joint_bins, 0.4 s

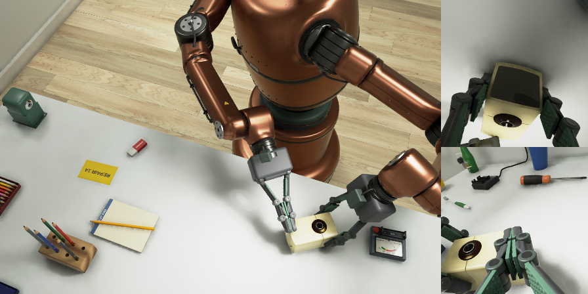R joints 109 -15 -68 52 -110 23 15, 418 598 80, 11 92 -37, 99 -12 -2, 0. L joints -37 56 75 106 -84 92 147, 323 633 40, 47 -10 -88, 21 98 0, 63. Torso joints 178. Camera 699 877 993, -20 -51 -84, -91 41 -2

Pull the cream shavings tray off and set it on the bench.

128 128 128 128 128 128 128 0 128 128 128 128 128 128 128 101 128
